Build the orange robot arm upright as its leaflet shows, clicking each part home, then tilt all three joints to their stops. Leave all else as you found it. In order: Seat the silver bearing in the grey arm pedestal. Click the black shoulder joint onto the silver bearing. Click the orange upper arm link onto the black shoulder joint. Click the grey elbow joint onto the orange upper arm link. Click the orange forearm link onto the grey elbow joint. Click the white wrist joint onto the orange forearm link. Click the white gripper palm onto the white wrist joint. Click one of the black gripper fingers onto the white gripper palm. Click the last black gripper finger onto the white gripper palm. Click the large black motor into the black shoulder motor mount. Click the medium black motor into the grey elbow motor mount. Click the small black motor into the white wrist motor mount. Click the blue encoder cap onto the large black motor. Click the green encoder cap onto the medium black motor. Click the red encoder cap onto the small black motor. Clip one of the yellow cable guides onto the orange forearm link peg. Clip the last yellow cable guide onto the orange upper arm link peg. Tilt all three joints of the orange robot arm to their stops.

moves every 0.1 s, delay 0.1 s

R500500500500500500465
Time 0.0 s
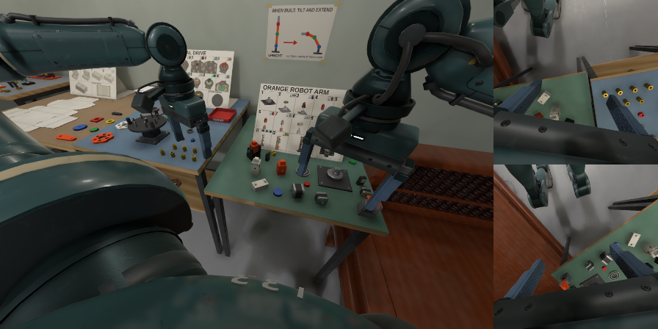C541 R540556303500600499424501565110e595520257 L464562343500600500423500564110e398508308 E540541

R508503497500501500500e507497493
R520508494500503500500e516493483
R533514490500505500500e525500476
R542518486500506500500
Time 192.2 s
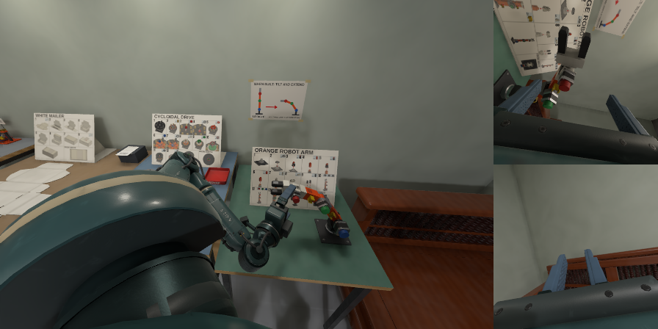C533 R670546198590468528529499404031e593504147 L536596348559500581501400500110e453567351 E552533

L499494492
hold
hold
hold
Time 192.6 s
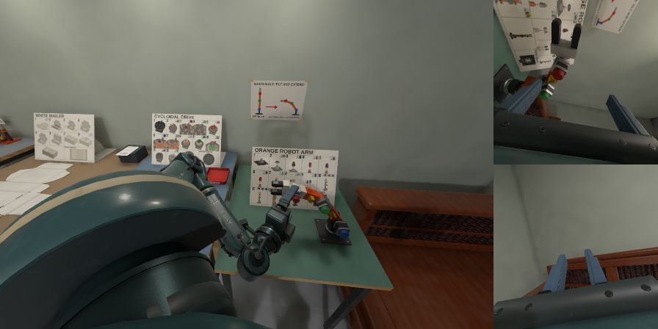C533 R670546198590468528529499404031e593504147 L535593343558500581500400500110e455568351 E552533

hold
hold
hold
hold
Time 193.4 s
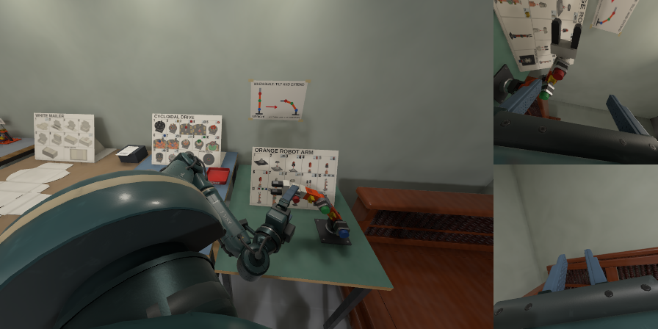C533 R670546198590468528529499404031e593504147 L535593343558500581500400500110e455568351 E552533

done
